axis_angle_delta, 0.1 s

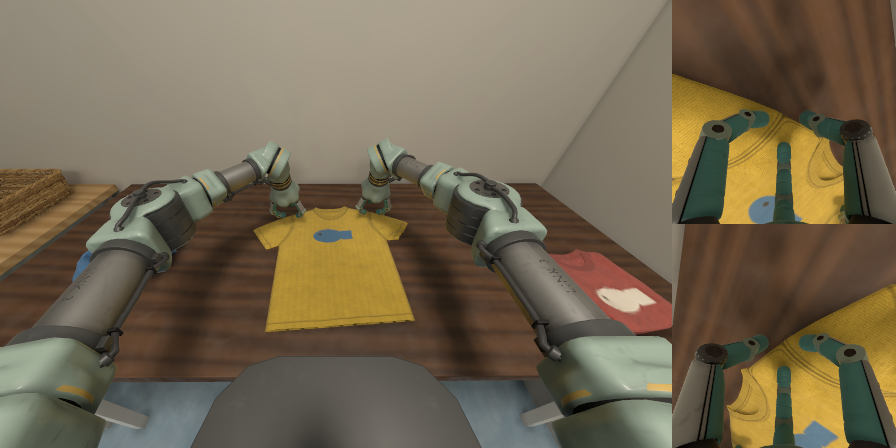R 749 -123 832, 36 0 -93, -93 1 -36, 41, tips 0 -29 146, 25 14 147, -25 14 146. L 727 155 834, 36 0 -93, 93 0 36, 41, tips 0 29 147, 24 -14 146, -25 -14 146. Base. Head 0 40. Camera 113 0 1297, 76 0 -65, 0 -100 0

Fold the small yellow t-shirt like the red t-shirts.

right position: 0.1 -0.1 -0.6; rotation: -0.31 -0.95 0.02 0.1; gripper: 4.1; thumb: 0.0 0.0 0.0; index: 0.0 0.0 0.0; middle: 0.0 0.0 0.0
left position: 0.1 0.0 -0.7; rotation: 0.87 -0.07 0.48 0.1; gripper: 4.1; thumb: 0.0 -0.1 -0.1; index: 0.0 0.0 0.0; middle: 0.0 0.0 0.0
base: 0.0 0.0 0.0
